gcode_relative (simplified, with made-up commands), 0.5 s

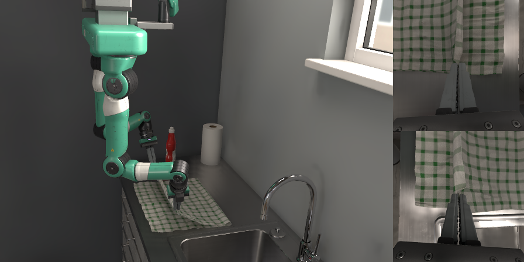R 222 -204 104, 13 46 -88, 99 -10 9, 2. L 226 213 103, 14 -45 -88, -99 -10 -10, 2. Base. Camera -215 -1568 927, 33 89 -33, 94 -33 6

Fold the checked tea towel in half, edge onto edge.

T1 G91 G1 X-20.0 Y0.2 Z-20.6 A-1.4 B1.2 C3.0 S0.8
T2 G91 G1 X-20.3 Y0.4 Z-20.4 A1.6 B1.6 C-3.0 S4.1
